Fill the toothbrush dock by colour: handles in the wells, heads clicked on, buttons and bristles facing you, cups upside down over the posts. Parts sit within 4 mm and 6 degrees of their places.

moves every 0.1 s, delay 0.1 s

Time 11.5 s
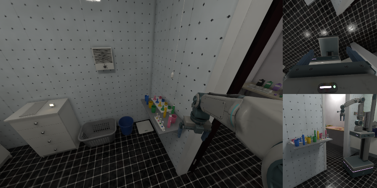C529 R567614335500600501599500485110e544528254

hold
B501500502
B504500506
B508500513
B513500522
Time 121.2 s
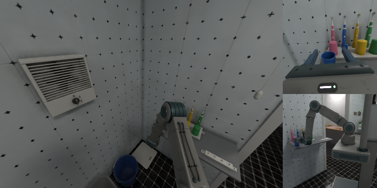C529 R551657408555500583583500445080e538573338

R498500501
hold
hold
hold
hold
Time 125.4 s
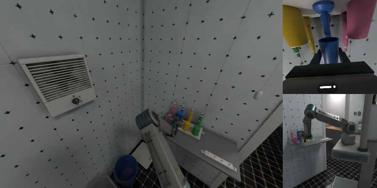C529 R591651422558500582418499558053e509586338

R501499500500500500500
hold
R500502500
R500511499e494514503
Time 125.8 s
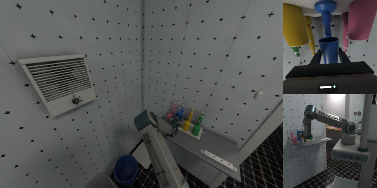C529 R591651423558500582418500558053e507588338

R499522499e488528505
R498531500
R499534500499500500500
R502529500
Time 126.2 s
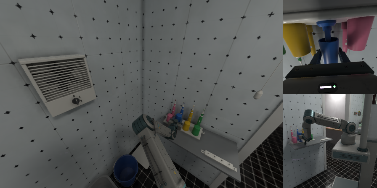C529 R591661422558500582418500558053e504597340

R501522500
R500514500
R499510500
R500506500
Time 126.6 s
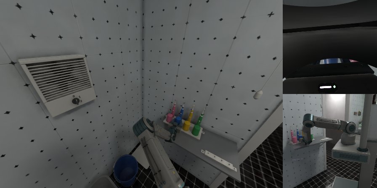C529 R591669423558501582418500558053e504605342

hold
hold
hold
R500499499500500500513
hold
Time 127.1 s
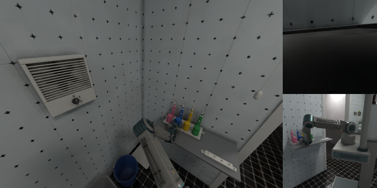C529 R591670423558501582418500558053e504606342

hold
hold
R496495495
R490485486
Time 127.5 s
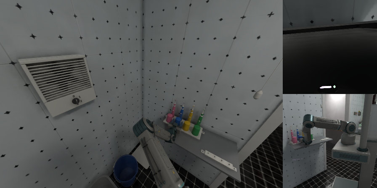C529 R591670422558501582418500558066e504606342

R481473474500500500540
R473465464500500500540
R468462459500500500529e473455467
R468462459e475455464
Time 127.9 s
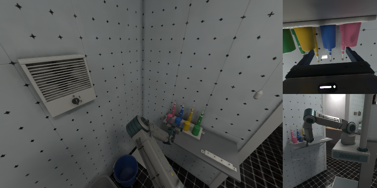C529 R582659411557501582418500557110e497596336

R474469465e481463467
R482478476e487475475
R490488486e493487485
Re497495494
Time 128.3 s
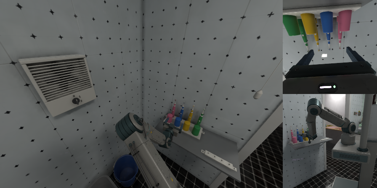C529 R573647398557501582418500557110e489581323

R499498499
hold
R500500500
hold
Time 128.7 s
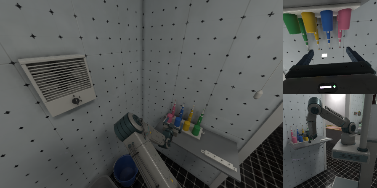C529 R572647398557501582418500557110e488579321

hold
hold
hold
hold
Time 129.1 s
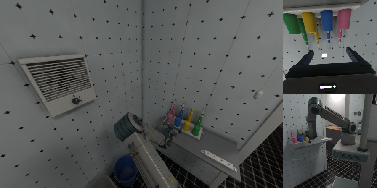C529 R572647398557501582418500557110e488579321

done
